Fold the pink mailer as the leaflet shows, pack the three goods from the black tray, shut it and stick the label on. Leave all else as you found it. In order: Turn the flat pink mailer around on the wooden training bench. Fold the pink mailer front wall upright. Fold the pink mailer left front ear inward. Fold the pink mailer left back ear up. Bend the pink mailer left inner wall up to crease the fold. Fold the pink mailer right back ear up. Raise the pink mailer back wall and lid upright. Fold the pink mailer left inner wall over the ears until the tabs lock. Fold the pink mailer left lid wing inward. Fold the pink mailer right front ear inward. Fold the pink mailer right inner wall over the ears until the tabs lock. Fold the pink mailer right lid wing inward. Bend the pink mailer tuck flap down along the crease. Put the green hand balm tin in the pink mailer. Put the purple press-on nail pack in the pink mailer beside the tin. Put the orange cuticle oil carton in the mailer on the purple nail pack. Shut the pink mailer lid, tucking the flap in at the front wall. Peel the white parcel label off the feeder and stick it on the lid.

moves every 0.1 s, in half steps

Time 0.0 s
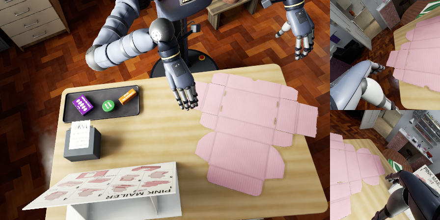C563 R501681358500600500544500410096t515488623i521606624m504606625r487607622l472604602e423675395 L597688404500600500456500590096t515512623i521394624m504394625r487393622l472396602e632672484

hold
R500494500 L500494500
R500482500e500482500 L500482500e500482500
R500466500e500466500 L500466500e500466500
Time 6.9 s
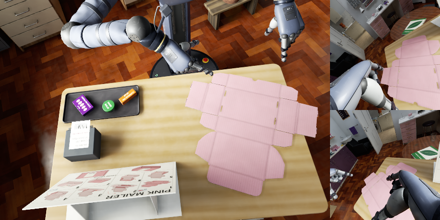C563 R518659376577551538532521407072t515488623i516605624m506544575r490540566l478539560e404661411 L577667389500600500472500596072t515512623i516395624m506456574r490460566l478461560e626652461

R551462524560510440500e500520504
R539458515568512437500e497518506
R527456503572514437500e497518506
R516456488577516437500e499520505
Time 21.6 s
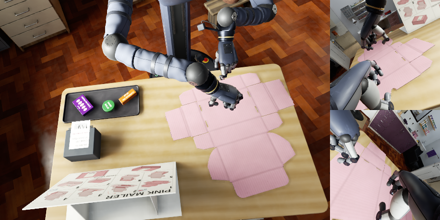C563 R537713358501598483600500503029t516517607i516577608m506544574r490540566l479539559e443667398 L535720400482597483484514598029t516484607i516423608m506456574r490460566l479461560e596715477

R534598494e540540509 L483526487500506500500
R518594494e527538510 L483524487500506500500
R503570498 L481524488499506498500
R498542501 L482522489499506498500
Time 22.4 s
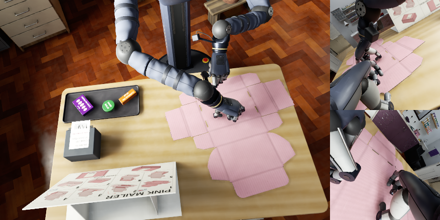C563 R542735357502598482600499503028t516517606i516577607m506544574r490540566l479539559e451677401 L528729395481597485492514599029t516484607i516423608m506456574r490460566l479461560e593716476

R500546500t500499500 L501504495
R500546500i500500502
Rt501498501
hold
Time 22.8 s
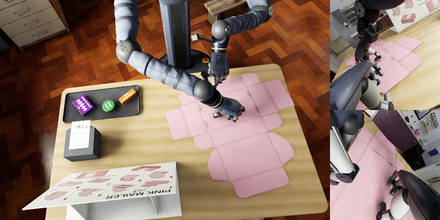C563 R542735357501598482600499503028t516517606i516577606m506544574r490540566l479539559e451677401 L527730396481597485493514599029t516484607i516423608m506456574r490460566l479461560e593716476

Rt501498501
Ri499501503
L504504491
Rt501498501 L506504487
Ri499502503 L506506487
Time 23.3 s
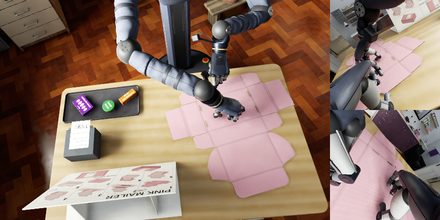C563 R543735357501598482600499503029t516516607i516576607m506544574r490540566l479539559e451677401 L528730395481597485493514599029t516484607i516423608m506456574r490460566l479461560e593716476

hold
Ri499503503
hold
Ri499504503
hold
L504506491501498502500
Ri499505504 L503516489e503498501
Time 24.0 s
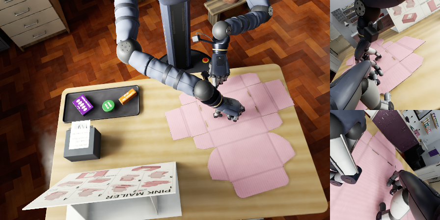C563 R543735357501598482600499503029t516516607i516576607m506544574r490540566l479539559e451677401 L528730394481597484492514599029t516484607i516423608m506456574r490460566l479461560e593716476

L503534489
Rt502499501 L504540491
Ri499506504 L505526493
L506510490
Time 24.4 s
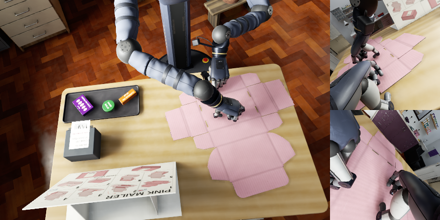C563 R543735357502598482600499503029t516516607i516576607m506544574r490540566l479539559e451677401 L528735394480597485492514599029t516484607i516423608m506456574r490460566l479461560e593717477

L506510483
L508510477
Ri499507504 L508510474t500499500
L508510477
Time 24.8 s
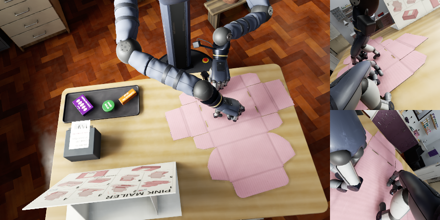C563 R542735357502598482600499503029t516517607i516576607m506544574r490540566l479539559e451677401 L528735391480597485492514599029t517484607i516423608m506456574r490460566l479461560e593716476

L507510484
hold
Lt499499499
Ri499508504 Lt498498499
L506510487
Rt503498501 L506510483
L508508482495500499500
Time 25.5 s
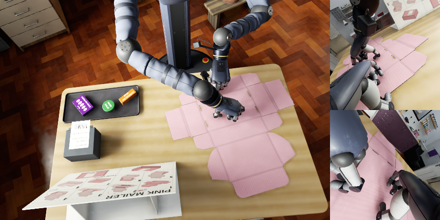C563 R542735357502598482600498503028t516517607i516577607m506544574r490540566l479539559e451678401 L528735391480597485492514599030t516485607i516423608m506456574r490460566l479461560e593716475

L509502483484500496500
Ri498508504 L508496486473498493500
Ri498509504 L506492487468498493500t497496498
Rt503497501 L506490487468500493500t497495498
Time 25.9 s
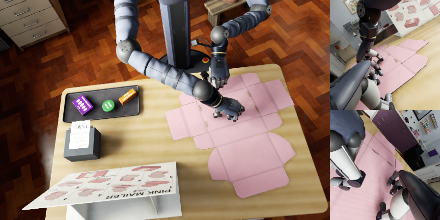C563 R542735357502598482600498503028t515517607i516577607m506544574r490540566l479539559e451678401 L529733391485593467493533594032t517486608i516423608m506456574r490460566l479461560e593718480

L506486487470500492500t497494498
L508484486470500492500t497494497
L508482486471500494500t497494497e505504520
L507482484474500494500t497493497
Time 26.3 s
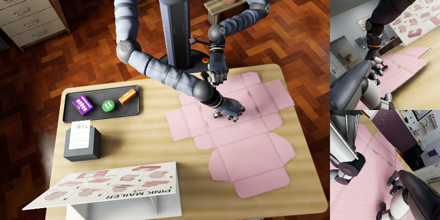C563 R543735356503598482600498503029t515517607i516578608m506544574r490540566l479539559e451678401 L529728391489585448495552585030t517485607i516423608m506456574r490460566l479461560e593720486

Rt504497500i499508503 L509480479475500493500
L511480475481498495500t497494497
L509482476t498498499
Rt504497501 L506484483t501503501
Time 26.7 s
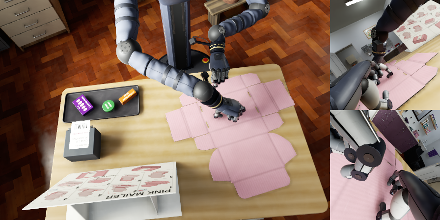C563 R543735356503598482600498503030t516517606i516579607m506544574r490540566l479539559e451677401 L530723387492579439496561579024t514479605i516423608m506456574r490460566l479461560e593721487

Ri499506504 Lt502505502
hold
Ri499505504 L501504495
hold
Ri499505504
Rt505497501
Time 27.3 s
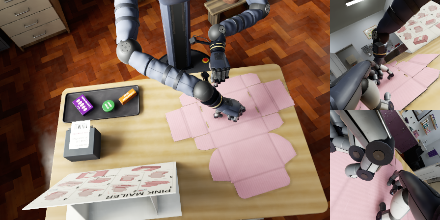C563 R543735356503598482600498503030t516516607i516579607m506544574r490540566l479539559e451677401 L530722387492579439496561579029t516484607i516423608m506456574r490460566l479461560e593720486

Ri499505504
Ri499504504 L501506495
hold
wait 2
L503496498512502505500t499505506i499493508
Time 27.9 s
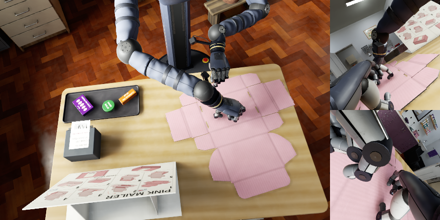C563 R543735356503598482600498504030t516516607i516578608m506544574r490540566l479539559e451677401 L530723387492579439496561579029t516484607i516423608m506456574r490460566l479461560e593720486

L505488501524502509500t500509513i499488516
L505484504529502511500t502510515
Ri499504504 L502486503529502511500t500508511i500495508e510482466
L503494501528500509500e506482466
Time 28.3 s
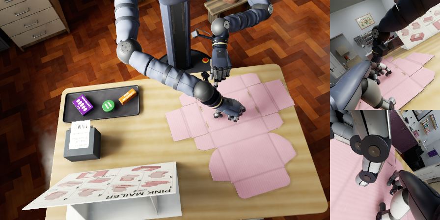C563 R543735356503598482600498504030t516516607i516578608m506544574r490540566l479539559e451677401 L530719390485588455494544589046t517494622i515410623m506456574r490460566l479461560e595717480

L504506500530500508500
Ri499503503 L501518497531500505500t499500500
Rt504498501 L501528495530500504500
L502532492530500504500
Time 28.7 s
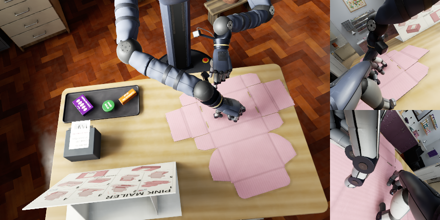C563 R543735356503598482600498504030t516516607i516578608m506544574r490540566l479539559e451677401 L529722391481595475492524597047t515495624i515411624m506456574r490460566l479461560e594715475

L502534492529500502500
L502542492519500501500
L504546491
L503532494
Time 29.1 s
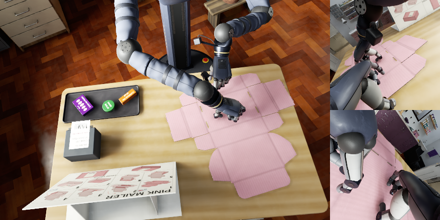C563 R543735356503598482600498503030t516516607i516578608m506544574r490540566l479539559e451677401 L529730391480597488492510599047t515496623i515411624m506456574r490460566l479461560e592715473

L505512493
L504510486t498500500
Rt504499501 L506510478
Ri500502503 L508510474
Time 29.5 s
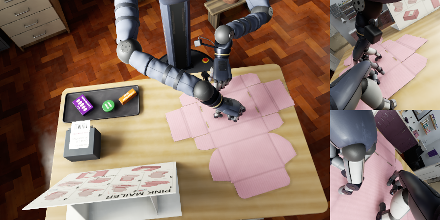C563 R543735356503598482600498503030t516516607i516578608m506544574r490540566l479539559e451677401 L529731390480597489492510599049t516497624i515411624m506456574r490460566l479461560e592715472

L508510474t497498500
hold
L506510490
Lt497497499
Rt503498501
Ri500501503 Lt496497499
